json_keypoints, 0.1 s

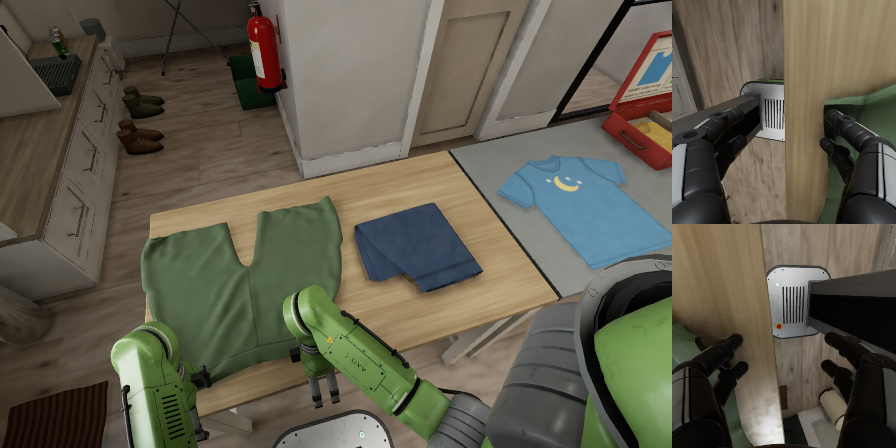R 254 -23 855, -24 0 -97, -97 0 24, 91, tips 19 -53 146, 18 54 146, -18 53 146, -18 -53 146. L 256 251 855, -24 0 -97, 97 0 -24, 91, tips 19 54 147, 18 -53 147, -18 -53 147, -18 53 146. Base. Camera 99 -18 1649, 57 -15 -81, -25 -97 0
{"right": {"points": [283.2, -23.4, 971.2, 307.9, -22.8, 841.4, 200.5, -23.2, 868.2], "thumb": [18.9, -53.2, 146.3], "index": [18.4, 53.5, 146.1], "middle": [-18.4, 53.2, 146.1], "ring": [-18.4, -52.6, 146.5]}, "left": {"points": [284.3, 251.4, 971.4, 309.7, 251.3, 841.6, 201.6, 251.5, 868.1], "thumb": [18.7, 54.3, 146.7], "index": [18.4, -53.1, 146.6], "middle": [-18.4, -52.9, 146.6], "ring": [-18.4, 52.7, 146.4]}, "base": [0.0, 0.0, 0.000]}

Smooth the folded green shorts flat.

{"right": {"points": [285.0, -23.3, 970.8, 309.4, -22.7, 841.0, 202.2, -23.0, 867.9], "thumb": [19.0, -53.3, 146.2], "index": [18.4, 53.6, 146.1], "middle": [-18.4, 53.6, 145.9], "ring": [-18.4, -53.1, 146.0]}, "left": {"points": [285.9, 251.4, 970.7, 310.0, 251.3, 841.1, 203.9, 251.5, 867.4], "thumb": [18.7, 52.2, 146.8], "index": [18.4, -53.0, 146.7], "middle": [-18.4, -52.6, 146.7], "ring": [-18.4, 53.3, 146.6]}, "base": [0.4, -0.1, 0.000]}
